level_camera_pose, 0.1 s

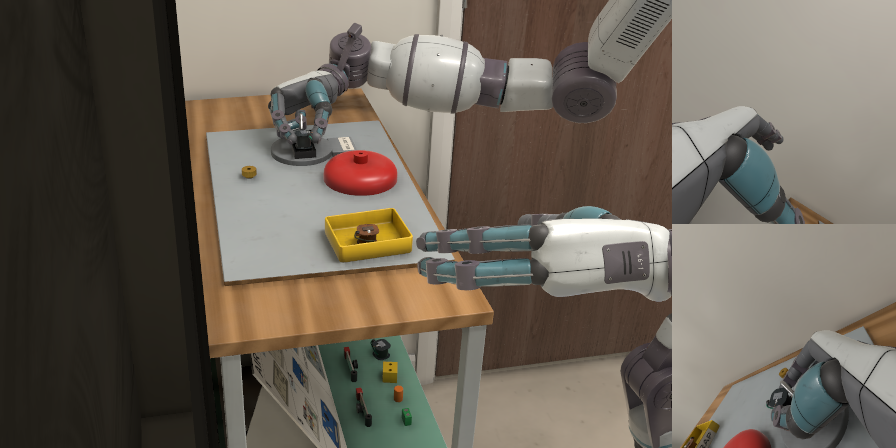R -57 633 1382, 13 33 -94, -99 0 -14, 9, tips 22 36 153, 24 77 155, 9 55 81. L 148 442 725, -63 33 70, 77 16 61, 119, tips 21 13 152, 30 -130 154, 6 -130 154. Base. Camera 684, 0 51 86, 100 0 0
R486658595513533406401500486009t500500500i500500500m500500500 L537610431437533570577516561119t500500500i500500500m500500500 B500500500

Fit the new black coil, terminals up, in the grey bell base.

R486659596513533407401500486000t501504499i501496499m500500501
